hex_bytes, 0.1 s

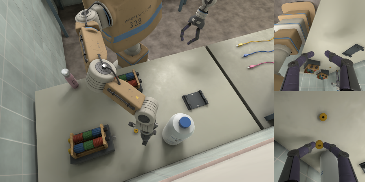R 57 815 152, 10 99 -2, 37 -2 93, 19, tips 0 -18 146, 0 17 146. L 301 723 707, -32 89 -33, 72 0 -69, 29, tips 0 23 146, 0 -22 146. Base. Camera 882, 0 90 45, 100 0 0

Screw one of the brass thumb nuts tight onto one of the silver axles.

7DA8C07437D275177DF7C800800800800800800800800800800800800C5B800800800800800800800800800
